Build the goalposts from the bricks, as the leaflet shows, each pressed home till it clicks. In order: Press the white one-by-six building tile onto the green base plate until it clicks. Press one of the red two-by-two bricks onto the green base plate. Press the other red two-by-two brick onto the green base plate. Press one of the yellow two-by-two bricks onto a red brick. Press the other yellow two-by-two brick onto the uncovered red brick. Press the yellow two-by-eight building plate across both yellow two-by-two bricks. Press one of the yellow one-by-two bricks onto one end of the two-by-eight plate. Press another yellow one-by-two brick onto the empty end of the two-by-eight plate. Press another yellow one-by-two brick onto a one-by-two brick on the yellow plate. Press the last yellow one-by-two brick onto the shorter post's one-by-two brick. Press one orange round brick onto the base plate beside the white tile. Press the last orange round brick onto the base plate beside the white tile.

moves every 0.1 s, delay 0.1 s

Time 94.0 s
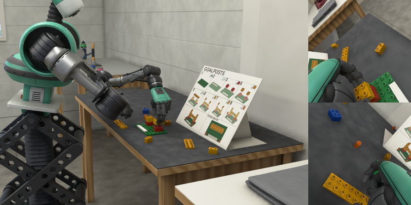C513 R461615669500600499593501538025t517519606i517575608m506544574r490540566l479539560e463575578 L505606642500600499463501593026t516473624i523433625m506433625r490458556l478458551e435579715

L499505500
L499505500
L500505500
L500505500
L500506500
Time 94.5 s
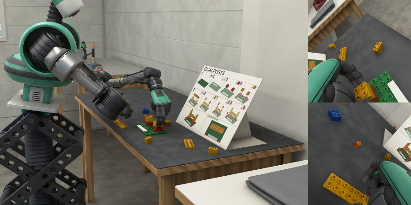C513 R461615669500600499593500538025t517519606i517575608m506544574r490540566l479539560e463575578 L505608641501600499464502593026t516473624i523433625m506433625r490458556l478458551e434580715

L500508500
L500509500t501472490
L500509500
L500511500
L500513500
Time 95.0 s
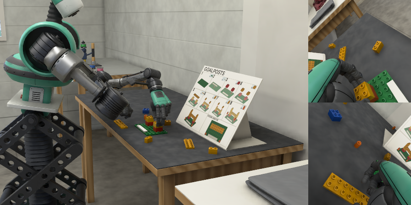C513 R461615669500600499593500538025t517519606i517575608m506544574r490540566l479539560e463575578 L505609641501600498464502593026t516474624i523433625m506433625r490458556l478458551e434580715

Lt502471490
L501501500500500500500
L501500501500500501500
L501502500
hold
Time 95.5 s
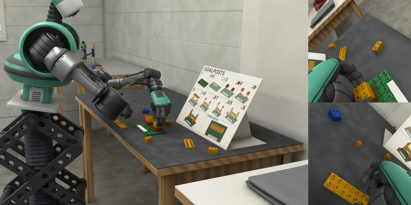C513 R461616669500600499593501538025t517519606i517575608m506544574r490540566l479539560e463575578 L505609641501600498464502593026t516474624i523433625m506433624r490458556l478458551e434580715

hold
hold
L499502500
R500502500
R500505500 L499502501
R499506499
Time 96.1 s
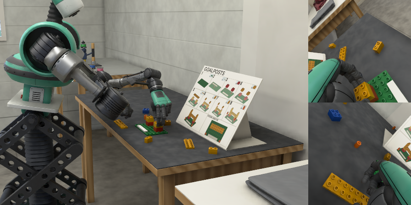C513 R461616669500600499593500538025t517519606i517575608m506544574r490540566l479539560e463575578 L505609641501600498464502593026t515474624i523433625m506433624r490458556l478458551e434580715

R499506499
R499506500501500500500
R500506500
R500506500
R500505500
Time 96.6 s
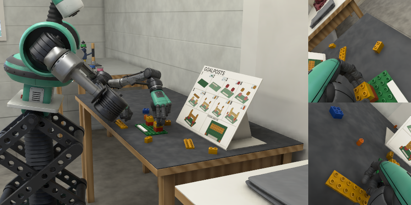C513 R460619669500600500593500538025t517519606i517575608m506544574r490540566l479539560e462576577 L505609641501600498464502593026t515474624i523433625m506433625r490458556l478458551e434580715

R500504500
R500504500
R500504500
R500504500
R500504500
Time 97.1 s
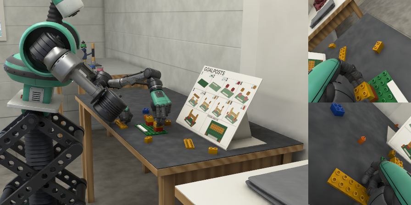C513 R460622669500600500593500538025t517519606i517575608m506544574r490540566l479539560e461577577 L505609641501600498464502593026t515474624i523433625m506433625r490458556l478458551e434580715

R500504500
R500504500
R500499500 L500500500
hold
R500500500
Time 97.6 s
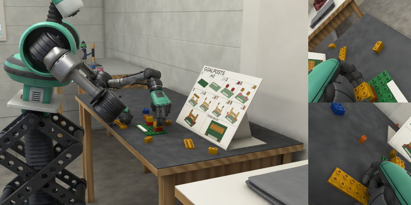C513 R461622669500600500593500538025t517519606i517575607m506544574r490540566l479539560e461577577 L505609641501600498464502593026t515474624i523433625m506433625r490458556l478458551e434580715

hold
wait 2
Rt500503500i500496500 L500499500t502481495i499510498m500509497
Rt500504500i500495500 L500498500t500495499i500502499m500502499
Ri500495500 L500497500t500501500i500499500m500499500
Ri500495500 L500495500t500501500i500498500m500499500
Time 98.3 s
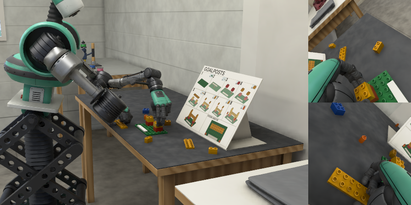C513 R461622669500600500593500538019t517523606i517570607m506544574r490540566l479539560e461577577 L505609641500600498464502593029t515476624i523432625m506432625r490458556l478458551e434580715

Ri500495500 L500487500t500501500i500498500m500498500
Rt501503500i501495500 L499478503500499500500t500502500i500498500m500498500
Rt500499500i500500501 L497472515500495500500t500505500i500496500m500495500r500501502l500501501
R499500500t500501499i500499499r500500499l500500499 L495470529500490500500t500504500m500496500r500503503l500500503
R499496500t500504499i500496498m500500497r500500497l500500497 L492475541500486500500t500502500r500501506l500501504
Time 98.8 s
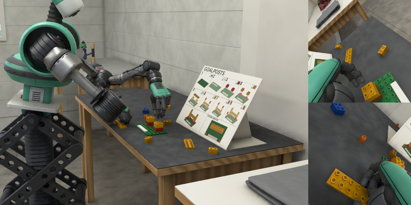C513 R461622669500600500593500538017t517523606i517567608m506544574r490540566l479539560e461577577 L504597647501600498457502590038t515480624i523427625m506427625r490459558l478459552e434578720

R500492500t500506499i501495498 L491482548500484501500i501499500r500501504l501503504
R502486499m500500497r500500497l501500497 L490488551500482501500r500500503l501502504
R506482497t500506498i501493498m500500497r500500497 L490490552501482501500r500500502l501501504
R518478492m500500497r500500497l501501498 L490491552501482501500r500500502
R530474487m500500497r500500497l500501498 L490492552501482501500r500500502
